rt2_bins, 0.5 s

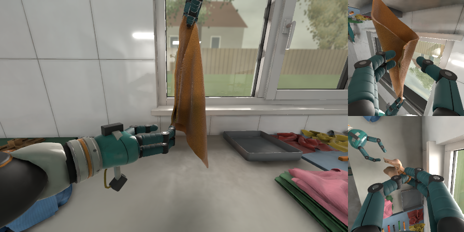R 537 -39 1232, 30 27 -92, 95 0 31, 0, tips 0 -3 141, 12 5 144, -12 7 145. L 477 33 967, 78 -62 -5, 62 78 1, 42, tips 0 30 146, 12 -29 147, -12 -29 147. Base. Head 0 15. Camera 201 0 1080, 97 0 -26, 0 -100 0

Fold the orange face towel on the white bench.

0 128 128 128 128 128 128 255 128 128 128 128 128 128 128 128 128 147 113 125 128 128 128 175 128 128 128 128 129 128 128 129 128 128 128 128 128 128
